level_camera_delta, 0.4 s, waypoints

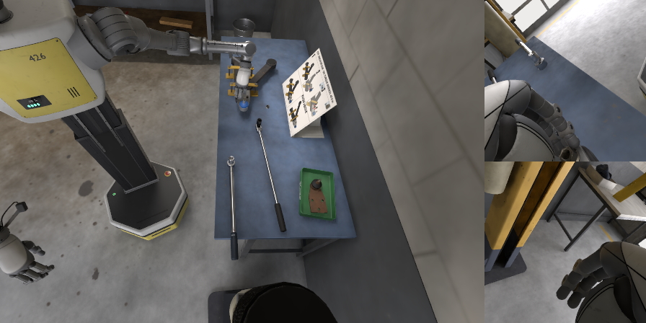R -577 831 88, 0 100 0, 60 0 -80, 43, tips 14 21 134, 25 81 135, 7 80 136, -11 81 131. L 45 927 965, 0 100 0, 14 0 99, 13, tips 16 -35 134, 27 -65 135, 6 -65 135, -11 -46 61. Base. Camera 1025, 6 87 50, 100 -7 0

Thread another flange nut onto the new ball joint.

R499500500500500500501t500499500m500500500r500500500 L499500501500392500511t499505500i499493500m500494500r500503508 B500500500
